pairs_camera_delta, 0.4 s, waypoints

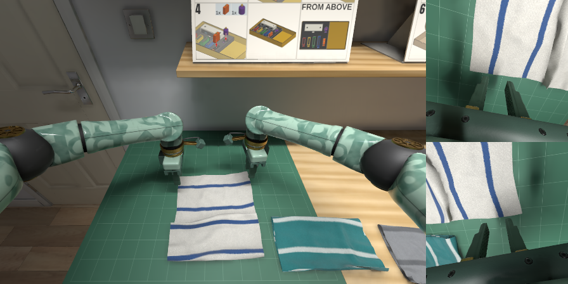R 131 101 641, 0 78 62, -11 -62 78, 30. L -120 122 622, 0 79 62, 3 62 -79, 30. Base. Head 0 43. Camera 1369, 0 -73 -68

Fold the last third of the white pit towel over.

R: position x=+0 y=-10 z=+48 rotation rx=+4.3 ry=-2.7 rz=-1.9 | L: position x=-1 y=-11 z=+47 rotation rx=+4.2 ry=-0.3 rz=-0.3 | base forward=+0 left=+0 turn_left=+0.0 | head pan=+0.0 tilt=+0.1
